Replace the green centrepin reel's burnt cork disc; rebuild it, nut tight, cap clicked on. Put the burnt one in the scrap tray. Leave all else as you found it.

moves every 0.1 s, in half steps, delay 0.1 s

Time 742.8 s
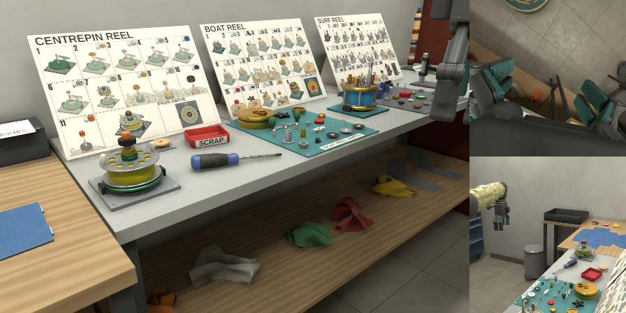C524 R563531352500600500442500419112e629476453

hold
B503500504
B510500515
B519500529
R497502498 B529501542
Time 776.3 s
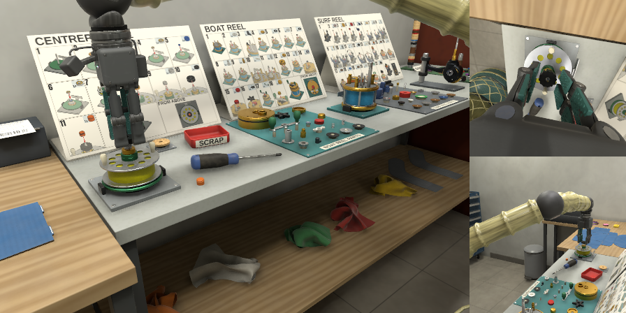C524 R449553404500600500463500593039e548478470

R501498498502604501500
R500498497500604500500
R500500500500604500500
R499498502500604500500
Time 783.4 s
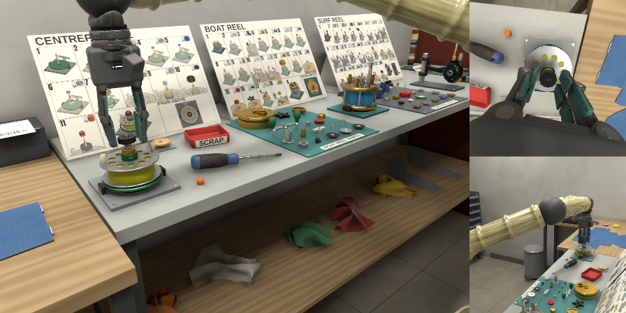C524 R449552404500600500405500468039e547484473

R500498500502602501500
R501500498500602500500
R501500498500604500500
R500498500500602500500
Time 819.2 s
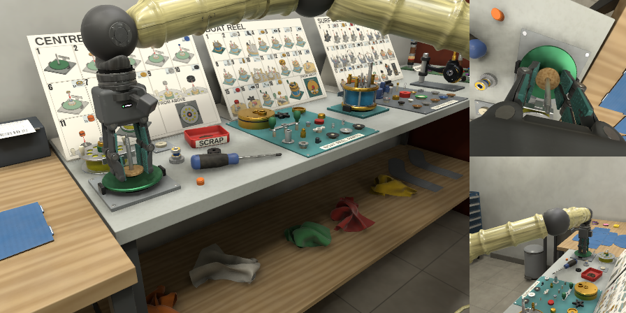C524 R449569404500600500420500440040e544495476

R500504500500500500518
hold
hold
hold
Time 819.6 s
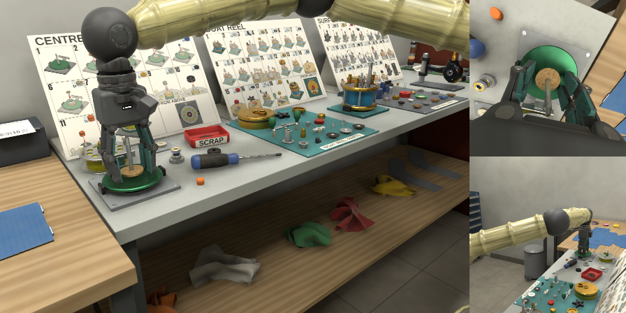C524 R448570404500600500420500440059e543496476

R501494498
R500476500
R500454500
R501428498
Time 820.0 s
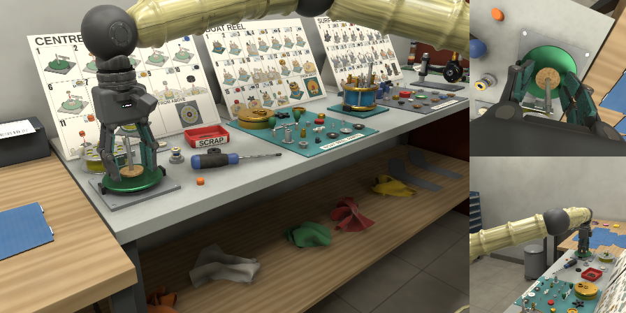C524 R448568404500600500420500440058e544495476

R500412500
R506416509
R514432522501500498488
R528456550
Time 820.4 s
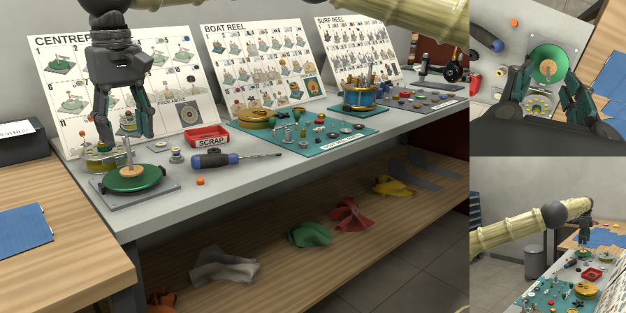C524 R449550405500600500420500440058e546487476

R543476577
R549496589
R549516586
R541544571
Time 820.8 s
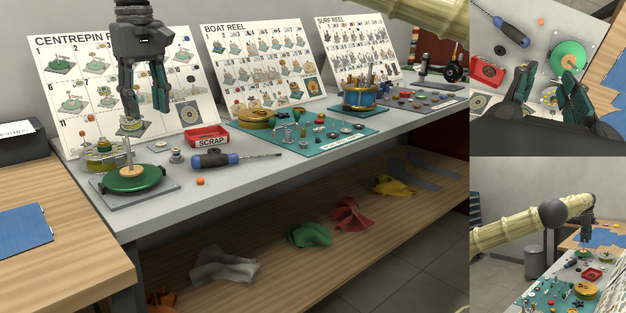C524 R457544420500600500420500440046e555484489

R531568556
R520574534
R510568517
R505548503
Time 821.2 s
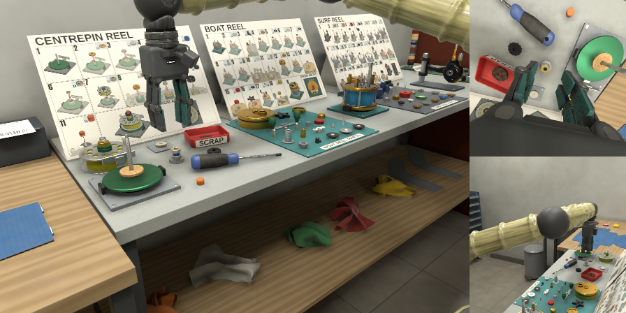C524 R464557433500600500420500440046e561489502

R502532501
R500516500
hold
hold
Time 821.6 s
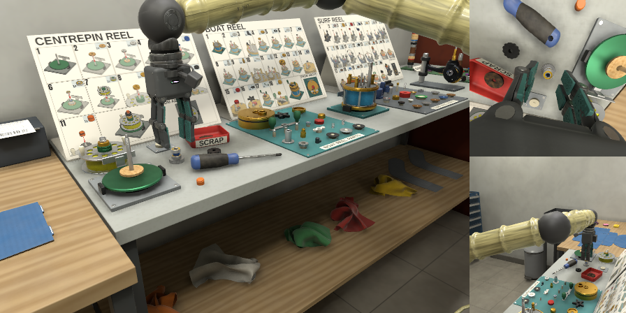C524 R465565433500600500420500441046e561492503

hold
R500522500
R500546500
R500550500
R501536498
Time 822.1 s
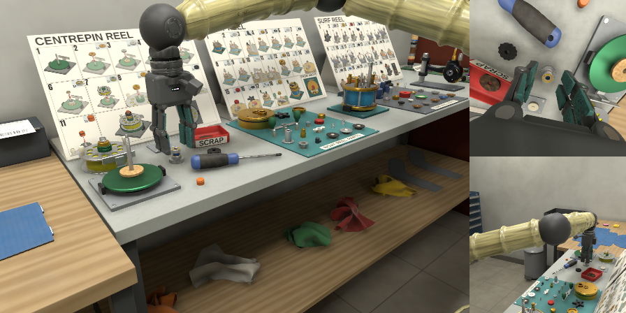C524 R465570433500600500420501441046e560494503

R502516497
R501506498
R500500500
hold
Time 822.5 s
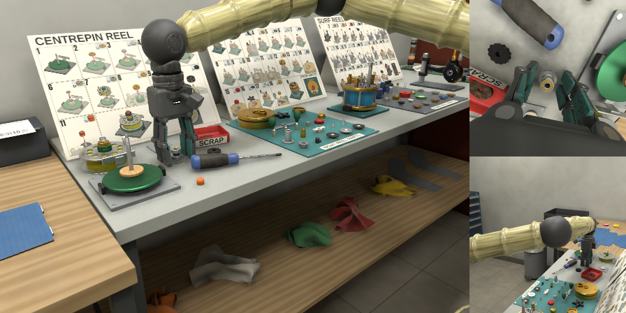C524 R465575433500600500420500440046e559496503

R500498500500500500460
R500500500500500500460
R501500498500500500460
R501500498500500500490
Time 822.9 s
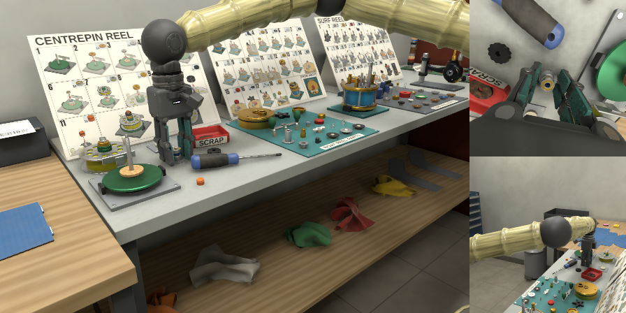C524 R465575433500600500420500440029e560496503

R500496500500500500490
R500474500500500500490
R501448498
R501420496
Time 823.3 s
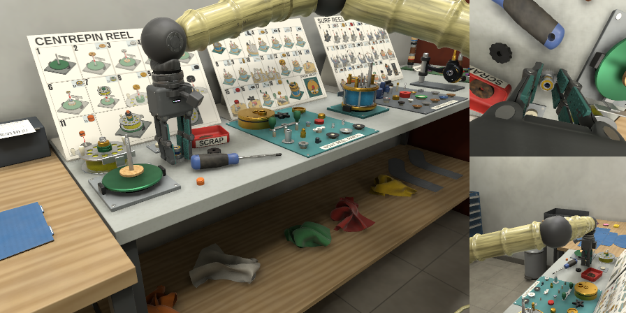C524 R465573433500600500420500441029e560495503

R496404492
R486400478
R476404458500500500500
R463432432
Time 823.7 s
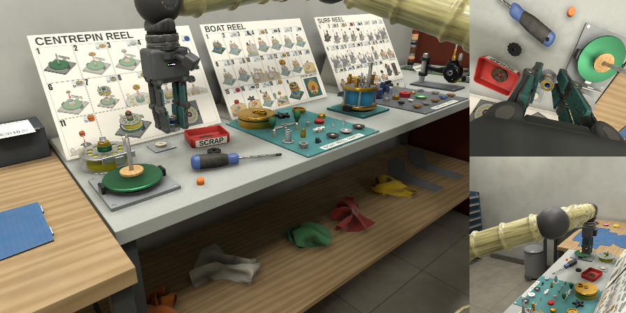C524 R463554431500600500420500440029e561487500

R452462412
R450490408
R454502416
R465510438
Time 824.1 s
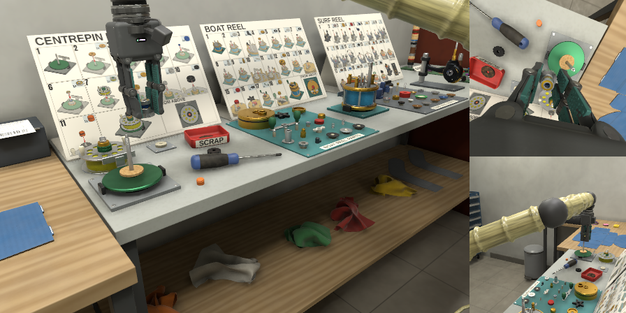C524 R454544414501600500420501440029e552483483

R477518459
R488516482
R496508495
hold
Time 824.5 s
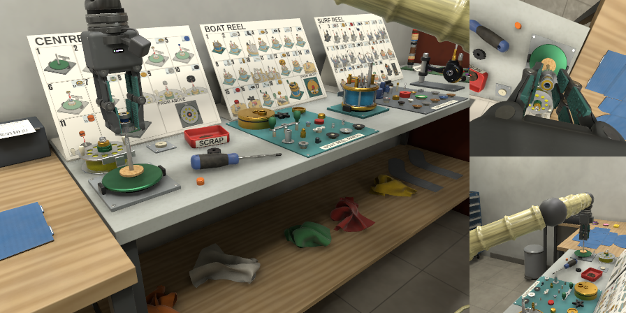C524 R448547404500600500420500440029e546486474

hold
hold
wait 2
R502500501
hold
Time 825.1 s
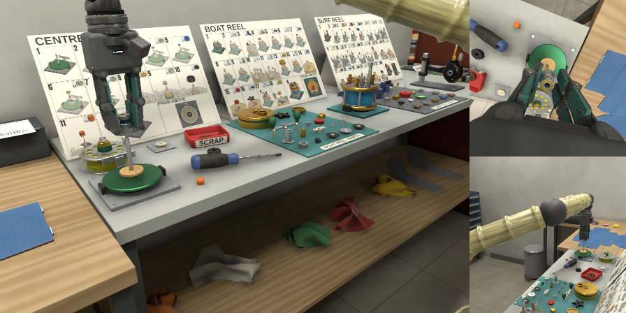C524 R448547404500600500420500440029e546486474

hold
hold
R501508498
R500518500
R500522500
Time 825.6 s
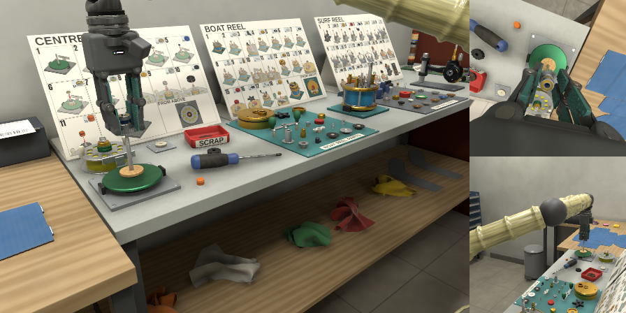C524 R449548404500600500420500440029e546486474

R500520500
R501512498
hold
hold
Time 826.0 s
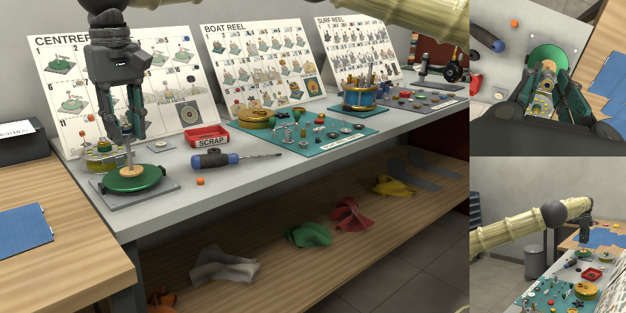C524 R449552404500600500420500440029e546488475

hold
R500510500
R500522500
R500528500
R500528500
